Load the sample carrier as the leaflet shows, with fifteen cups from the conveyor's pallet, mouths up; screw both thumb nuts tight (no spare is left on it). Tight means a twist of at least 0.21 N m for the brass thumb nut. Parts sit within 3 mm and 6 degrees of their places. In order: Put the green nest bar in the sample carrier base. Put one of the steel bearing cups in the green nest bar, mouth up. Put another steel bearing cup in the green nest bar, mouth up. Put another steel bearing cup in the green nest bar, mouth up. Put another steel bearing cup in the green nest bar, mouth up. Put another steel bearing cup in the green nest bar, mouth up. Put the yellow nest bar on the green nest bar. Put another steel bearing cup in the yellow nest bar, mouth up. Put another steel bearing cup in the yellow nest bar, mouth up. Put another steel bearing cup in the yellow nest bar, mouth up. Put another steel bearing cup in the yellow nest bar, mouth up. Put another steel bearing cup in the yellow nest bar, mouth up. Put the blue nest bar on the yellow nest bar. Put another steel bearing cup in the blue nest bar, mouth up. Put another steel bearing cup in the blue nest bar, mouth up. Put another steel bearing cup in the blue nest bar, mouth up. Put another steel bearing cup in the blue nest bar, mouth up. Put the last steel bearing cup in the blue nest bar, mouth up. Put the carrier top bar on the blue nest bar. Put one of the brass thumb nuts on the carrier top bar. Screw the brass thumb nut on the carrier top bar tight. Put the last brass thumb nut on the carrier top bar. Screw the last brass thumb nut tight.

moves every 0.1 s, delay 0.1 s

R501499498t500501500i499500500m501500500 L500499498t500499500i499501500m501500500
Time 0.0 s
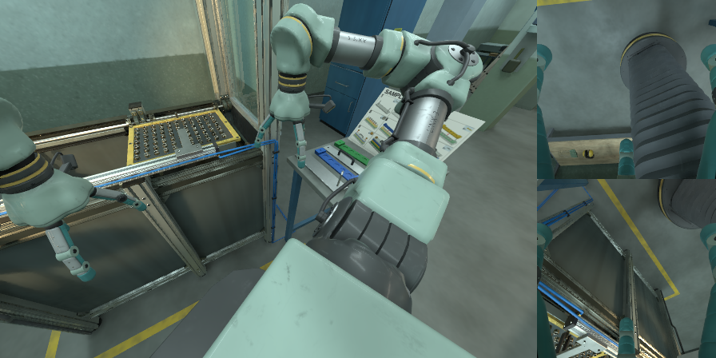C544 R512567352500600500439500421142t500418647i571541647m429541647e580521340 L414578291500600500561500579142t500582647i571459647m429459647e385524227 E447544

Rt500509500i492496500m508496500 L498499492500498500500t500491500i492505500m508505500
Rt500512500i490494500m510494500 L494498483500494500500t500488500i490506500m510506500
R500498498t500511500i491494500m509494500 L486497466500487500500t500489500i490506500m510506500
Rt500508499i491495499m509495499 L476496448500479500500t500492500i491505500m509505500
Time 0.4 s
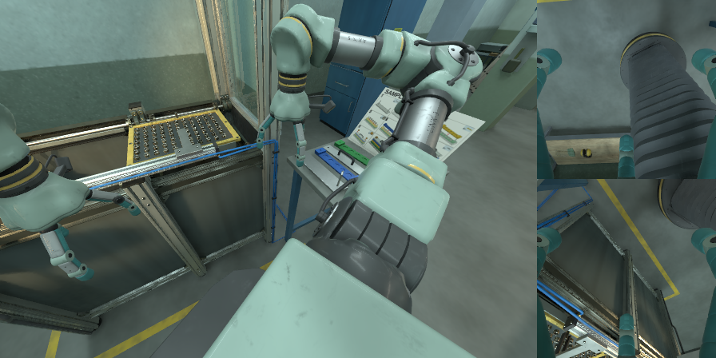C545 R512567351500600500439500421128t500428647i562536647m438536647e580521340 L413578288500600500558500582128t500572647i563464647m437464647e385524225 E447544

Rt500506500i491495500m509495500 L469496433500473500500t500494500i490505500m510506500
Rt500505500i491495500m509495500 L465495424500470500500t500495500i490505500m510506500
R501498498t500506500i490494500m510494500 L465495420500468500500t500495500i490505500m509505500
Rt500507500i490494500m510494500 L465495419500467500500t500493500i490506500m510506500
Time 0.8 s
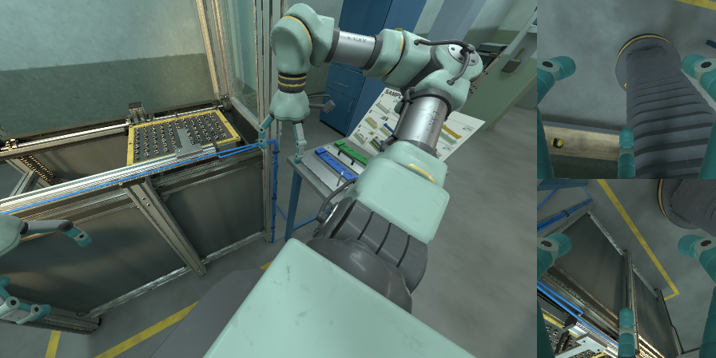C544 R512567351500600500439500421108t500436647i552530647m448530647e580521340 L403577268500600500532500595106t500564647i552470647m448470647e377525207 E447544

Rt500508500i490494500m510494500 L465495419500467500500t500492500i490506500m510506500
Rt500508500i490494500m510494500 L464495419499467500500t500492500i490506500m510506500
Rt500508500i490494500m510494500 L464495419499467500500t500492500i490506500m510506500
Rt500508500i491495500m509495500 L464496418499467499500t500492500i490506500m510506500
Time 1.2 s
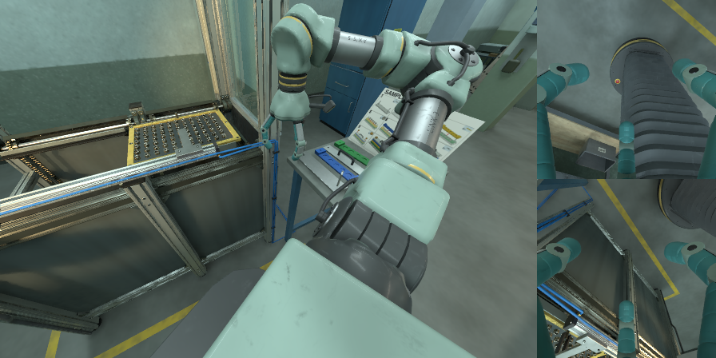C544 R512567352500600500439500421083t500445647i541523647m459524647e580521340 L391575243500600501495499600083t500556647i540476647m459477647e374527178 E447544

Rt500508500i496497500m504497500 L464496418499467500500t500491500i490506500m511506500
Rt500511500i496498500m504498500 L464496418499468500500t500490500i489506500m511506500
Rt500508500i499499500m501499500 L464495419500468500500t500488500i489507500m511506500
Rt500506499i489494497m511494497 L464496419500467500500t500488500i491506500m507504500
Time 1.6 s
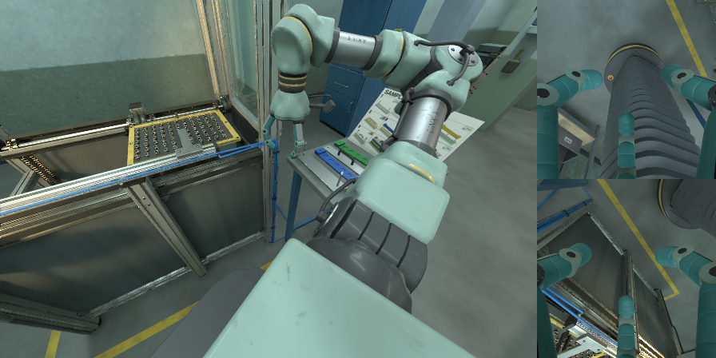C544 R512567352500600500439500421066t500456647i534520647m466520647e580521341 L379574217500600500459500591057t500544647i529483647m471484647e380531151 E447544

Rt500503500i499499500m501499500 L464496420499468500500t500487500i495503500m505503500
Rt500507499i492496498m508496498 L465496422499468500500t500487500i497502500m504502500
Rt500503500i504502501m496502501 L470496433499473500500t500498499i497502499m503502499
Rt500501500 L477497447499479500500t500493497i489506495m511507495
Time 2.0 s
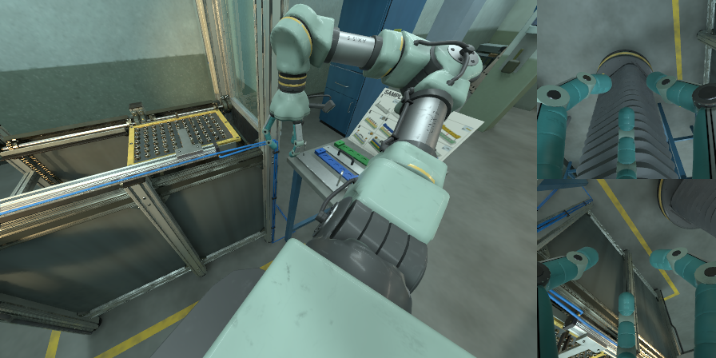C544 R512567352500600500439500421053t500462646i529516646m471516646e580521341 L367573192500600501430500571037t500529647i522488647m478487647e390537131 E447544

R501498500 L486497466499486500500t500496500i499500500m501500500
L492498482t500490498i492504497m508505497
Ri501501500m499501500 L497498493t500486495i486508492m514508492
Lt500500501i504498501m496498501
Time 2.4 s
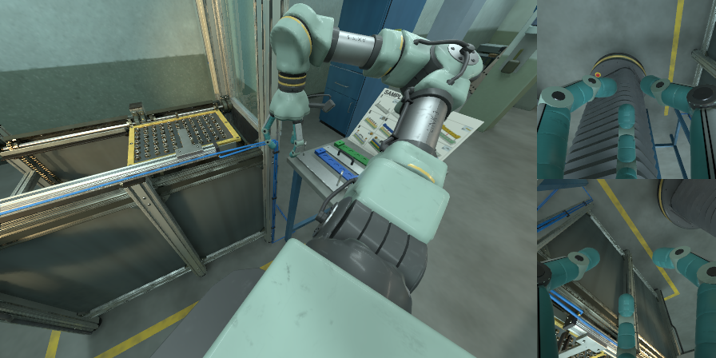C544 R512567352500600500439500421059t500462646i532518646m468518646e580521341 L362573181501600501419500559023t500522645i515491645m484491645e395540124 E447544

hold
hold
hold
hold
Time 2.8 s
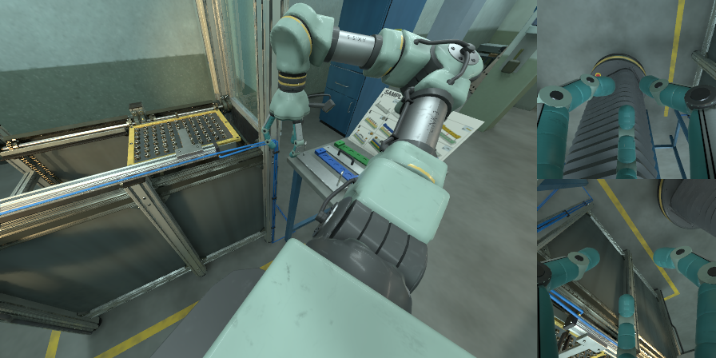C544 R512567352500600500439500421060t500462646i533519646m467519646e580520341 L362573180500600500419500559030t500524647i519489646m480489646e395540124 E447544

R502499498 L501498499
L502497499
R503498498
hold
R502499499
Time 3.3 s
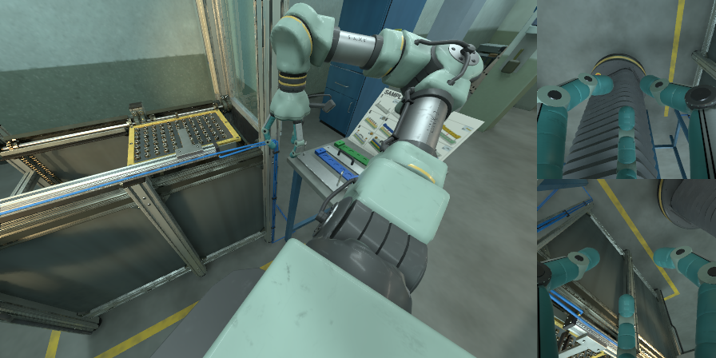C544 R512567352500600500439500421060t500462646i533519646m467519646e580521341 L362572180500600500419500559031t500524647i521488646m479488646e395540124 E447544

L501499499
hold
hold
B502500496
B505500488
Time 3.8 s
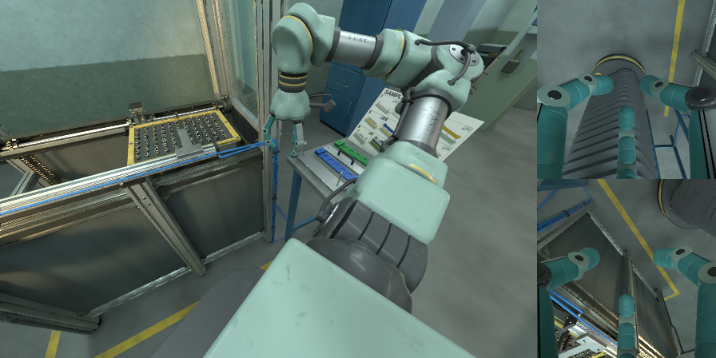C544 R512567352500600500439500421060t500462646i533519646m467519646e580521341 L362572180500600500419500559031t500524647i521488646m479488646e395540124 E447544

B509499480
R500499501 B512499473
B515499466
B519498458
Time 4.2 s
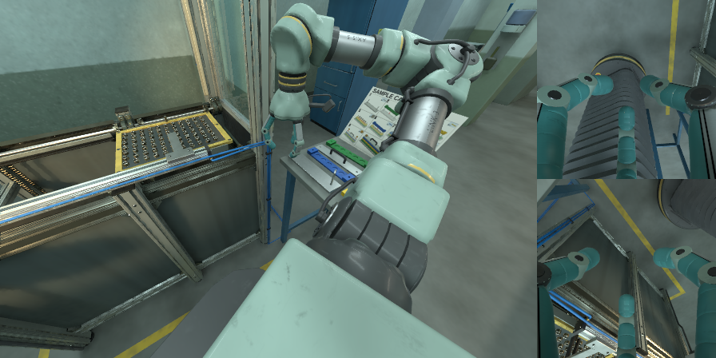C544 R512567352500600500439500421060t500462646i533519646m467519646e579520342 L362572180500600500419500559031t500524647i521488646m479488646e396540123 E447544

B522498451
B524498445
B526497439
B529496434
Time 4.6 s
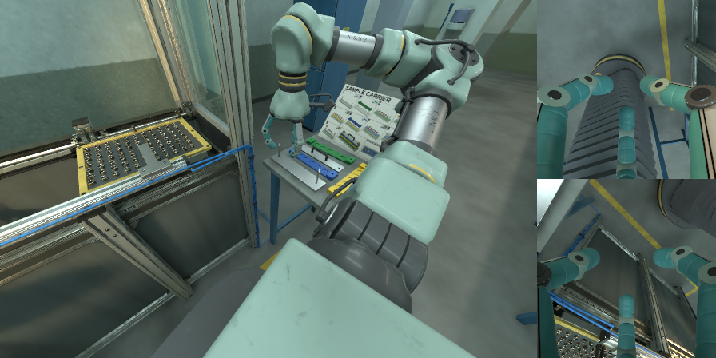C544 R512566352500600500439500421060t500462646i533519646m467519646e579520342 L362572180500600500419500559031t500524647i521488646m479488646e398540121 E447544

B531496430
B533496426
B534496422
B535496419
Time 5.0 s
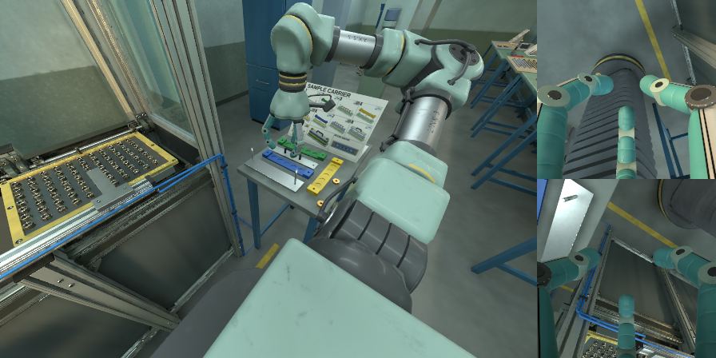C544 R512566352500600500439500421060t500462646i533519646m467519646e578521342 L362572180500600500419500559031t500524647i521488646m479488646e399540120 E447544

B536496418
B536495417
B537495416
B537495416
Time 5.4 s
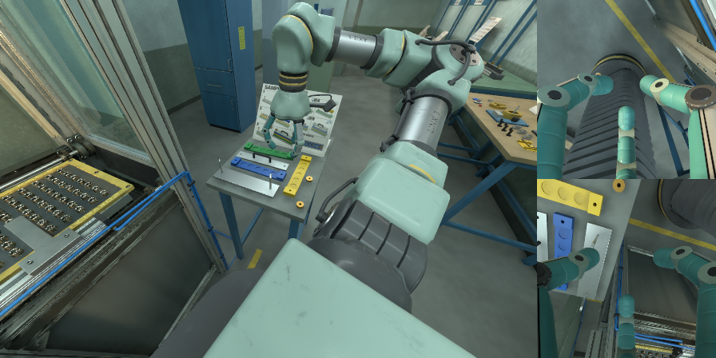C544 R512566352500600500439500421060t500462646i533519646m467519646e579521342 L362573180501600500419500559031t500524647i521488646m479488646e400540120 E447544

B536495418
B535495420
B534496422
B532496425
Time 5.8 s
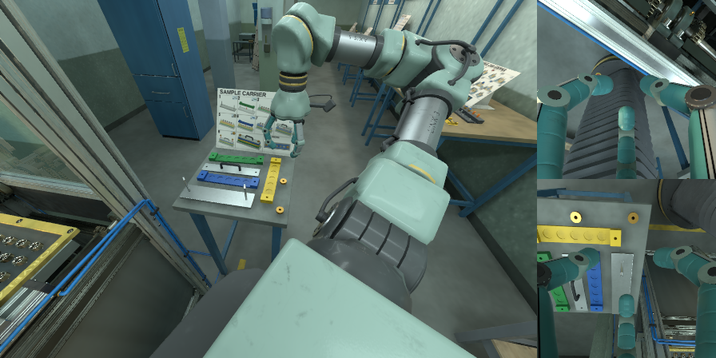C544 R512566352500600500439500421060t500462646i533519646m467519646e579521342 L363572180501600500419500559031t500524647i521488646m479488646e400540119 E447544

B531497429
B529497434
B527497440
B524497445
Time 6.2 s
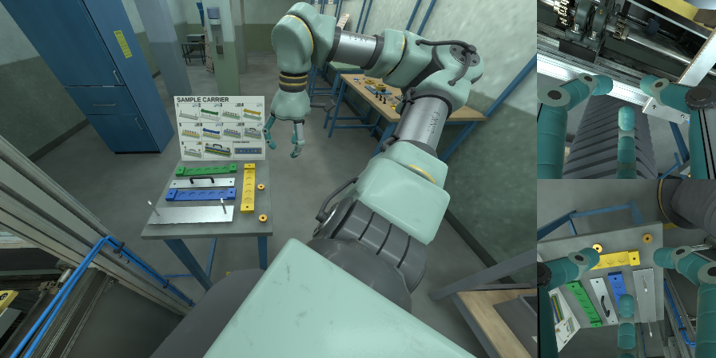C544 R512566352500600500439500421060t500462646i533519646m467519646e579521341 L363572180500600500419500559031t500524647i521488646m479488646e399540120 E447544

B521498451
B518498458
B515499465
B512499473
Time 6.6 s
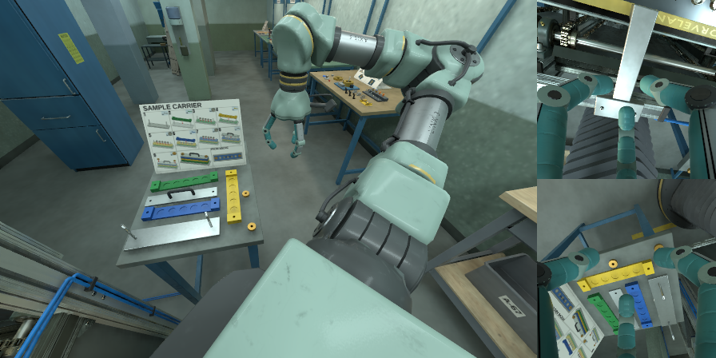C544 R512566352500600500439500421060t500462646i533519646m467519646e580521341 L363572180500600500419500559031t500524647i521488646m479488646e397540121 E447544

B509499480
B506500488
hold
hold
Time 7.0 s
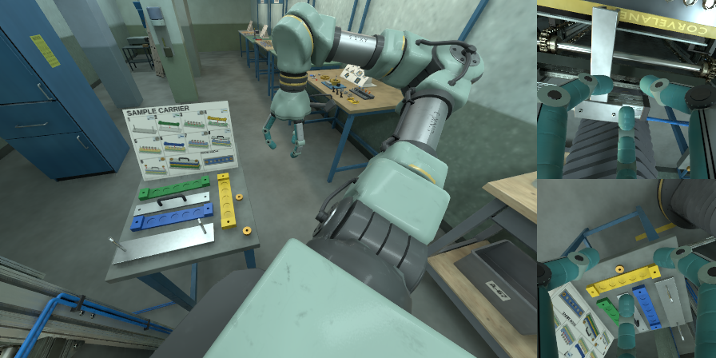C544 R512567352500600500439500421060t500462646i533519646m467519646e581521340 L363572180500600500419500559031t500524647i521488646m479488646e396540123 E447544

hold
hold
hold
hold
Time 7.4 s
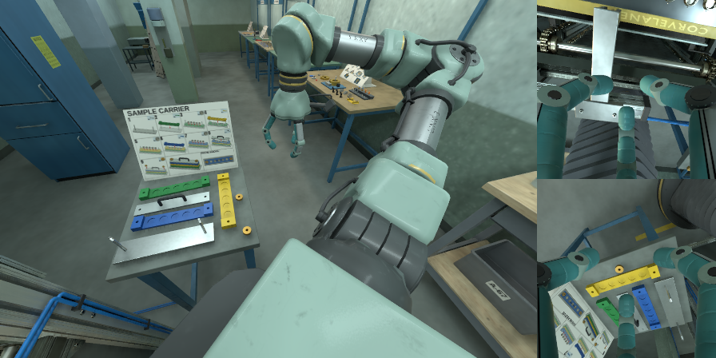C544 R512566352500600500439500421060t500462646i533519646m467519646e580521341 L362572180500600500419500559031t500524647i521488646m479488646e395540124 E447544

R501500500 L501500500
R501505499e499505500 L501505499e499506501
R502513499e499514500 L501513498e500514501
R502521499e499522500 L501521499e499522501
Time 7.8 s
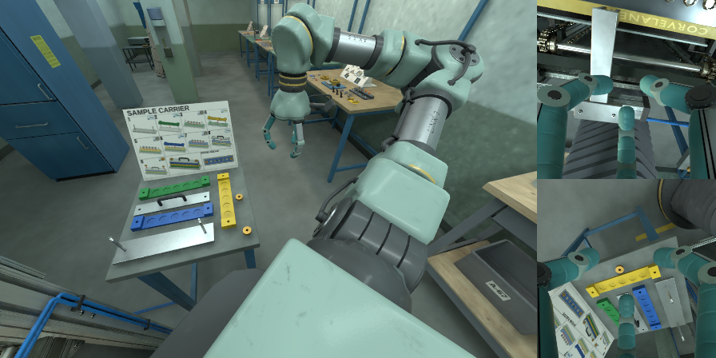C544 R512567352500600500439500421060t500462646i533519646m467519646e580520341 L362573180500600500419500559031t500524647i521488646m479488646e395540124 E447544

R501524499e499525500 L501524499e499525501
R501520499e499521500 L501520500e499522502
R501512500
hold
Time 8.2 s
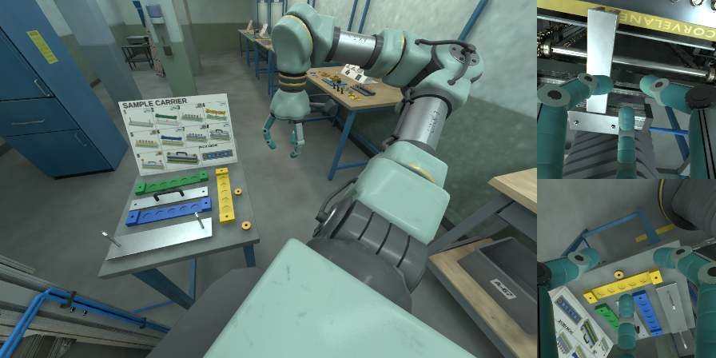C544 R512566352500600500439500421060t500462646i533519646m467519646e580520341 L362572180500600500419500559031t500524647i521488646m479488646e395539124 E447544

hold
R502500499
hold
hold
hold
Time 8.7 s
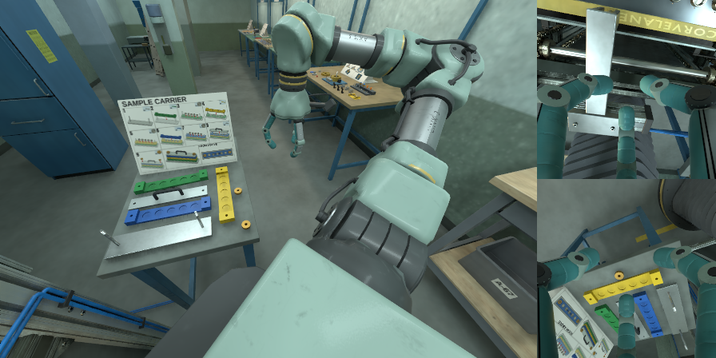C544 R512566352500600500439500421060t500462646i533519646m467519646e580521341 L362572180500600500419500559031t500524647i521488646m479488646e395540124 E447544

E507500
E528501
R501499499 E560503
E593505
E621506
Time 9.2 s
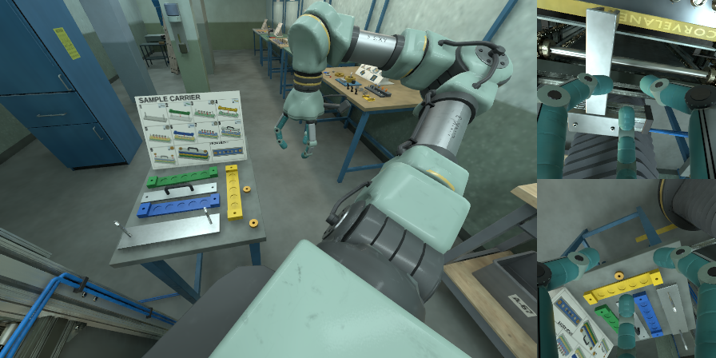C545 R524566350500600500432500427060t500462646i533519646m467519646e591520332 L359572194500600500425500567031t500524647i521488646m479488646e385540135 E453544

E637506
E641506
E631506
E609505
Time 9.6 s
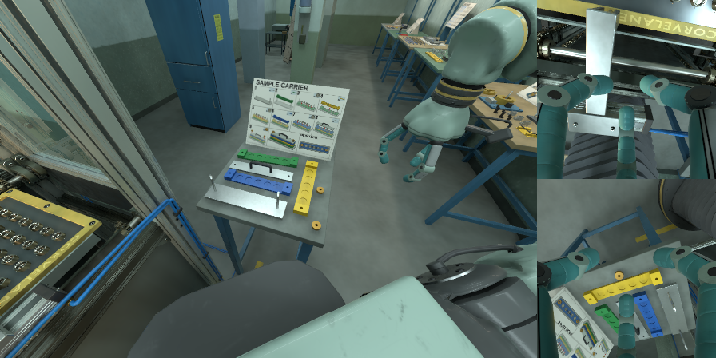C546 R585566319500600500404500473060t500462646i533519646m467519646e633520268 L363571272500600500471500596031t500524647i521488646m479488646e355539208 E485546

E576504
hold
hold
L500499499
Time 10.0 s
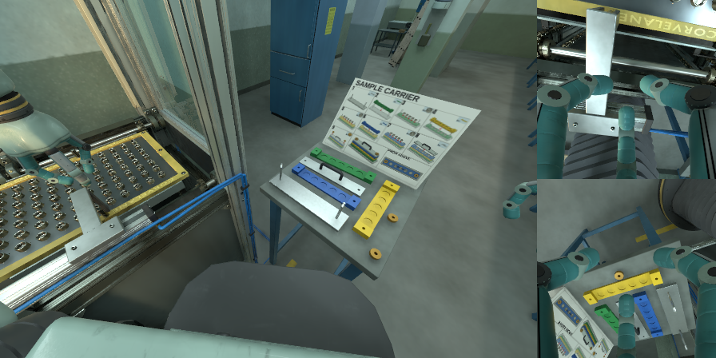C547 R614565279500600500401500512060t500462646i533519646m467519646e639519214 L390571321500600500510500600031t500524647i521488646m479488646e359539264 E507547

hold
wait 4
R501500499
R502502499501499501500
R505504500501497503500
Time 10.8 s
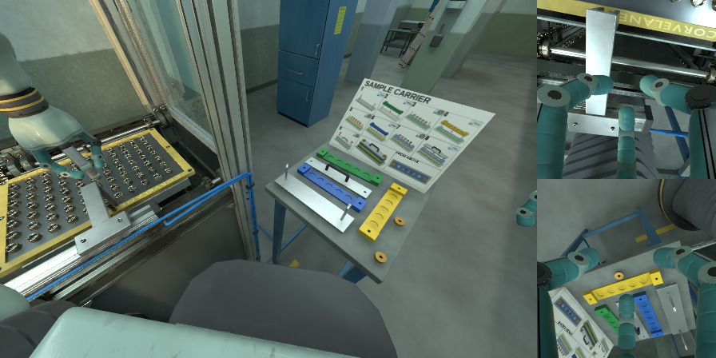C547 R615565277500600500401500514060t500462646i533519646m467519646e639519212 L392571323500600500512500599031t500524647i521488646m479488646e359539267 E508547

R507506501502496504500
R508509502502494506500
R509512503503493507500
R510515505504491508500
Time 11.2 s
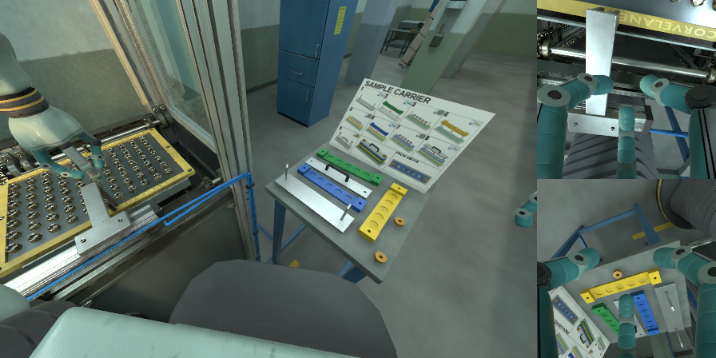C547 R617567278496600502401496510060t500462646i533519646m467519646e640523211 L392571323500600500512500599031t500524647i521488646m479488646e359539267 E508547

R510519508505489508500
R510522511505486509500
R508525514506484509500e506532507
R506527517506482509500e507537512
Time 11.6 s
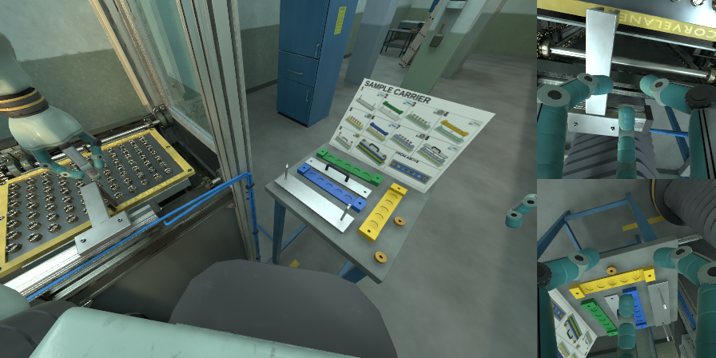C547 R620573280486599505401486498060t500462646i533519646m467519646e642532211 L392571323500600500512500599031t500524647i521488646m479488646e359539267 E508547

R503529521507480509500e506539518
R500531526508477509500e505538524
R496532530508475508500e503537530 Le501500501
R492531534509473506500e502535536
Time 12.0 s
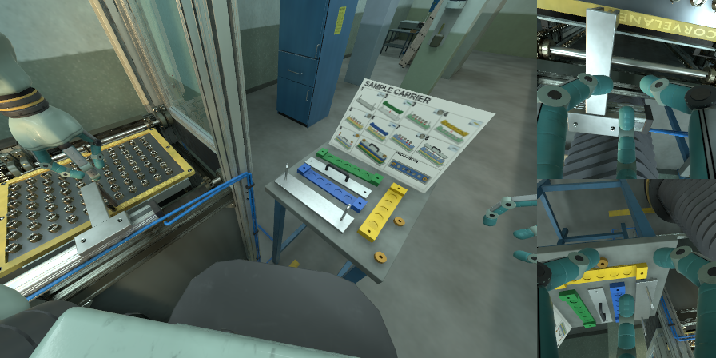C547 R621582287474596508406477475060t500462646i533519646m467519646e644543215 L392571323500600500512500599031t500524647i521488646m479488646e359539267 E508547

R488528538509471505500e500531542
R484526541509469503500e498523546
R482523543509467501500e495519551
R480518544509467499500e493511552
